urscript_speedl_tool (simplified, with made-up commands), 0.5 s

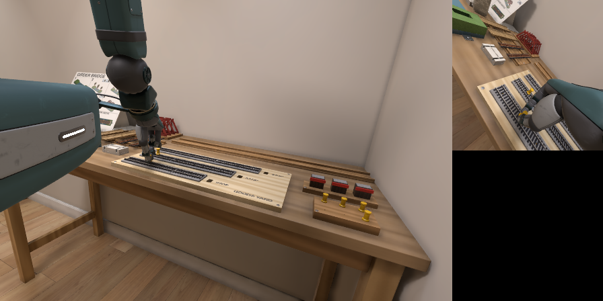R -195 187 541, -1 100 0, 11 0 99, 0, tips 16 36 124, 16 54 125, 6 45 63. Base. Camera 226, 2 27 96, 100 -8 0

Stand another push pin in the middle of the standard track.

speedl(in_tool([0.000, 0.000, 0.000, 0.00, 0.00, 0.00]), a=5)
rq_move(255)
set_thumb([0.000, 0.000, 0.000])
set_index([0.000, 0.000, 0.000])
set_middle([0.000, 0.000, 0.000])
set_base([0.000, 0.000, 0.000])
